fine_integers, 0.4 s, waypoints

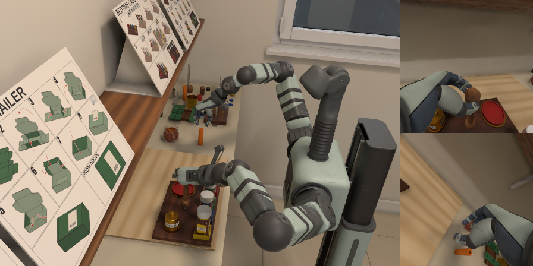R 462 -264 181, 0 0 -100, 99 -12 0, 14, tips 13 21 104, 13 58 105, 5 37 62, -8 34 55. L 468 78 175, 14 -75 -64, -98 -19 1, 27, tips 12 -18 104, 20 -58 105, 5 -57 105, -8 -36 47. Base. Camera 320 1165 977, 9 -86 -51, -99 -14 6
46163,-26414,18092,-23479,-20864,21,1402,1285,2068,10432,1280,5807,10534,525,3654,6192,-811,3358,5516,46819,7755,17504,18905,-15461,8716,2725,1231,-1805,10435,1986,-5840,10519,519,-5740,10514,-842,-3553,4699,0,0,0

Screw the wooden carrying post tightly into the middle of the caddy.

46152,-26416,18091,-23469,-20855,9,1400,1275,2092,10429,1281,5743,10532,517,3590,6148,-809,3358,5526,46724,7711,16186,18986,-15544,8655,1236,1435,-4026,9844,1894,-4747,10188,450,-4656,10083,-840,-3557,4691,14,-9,5
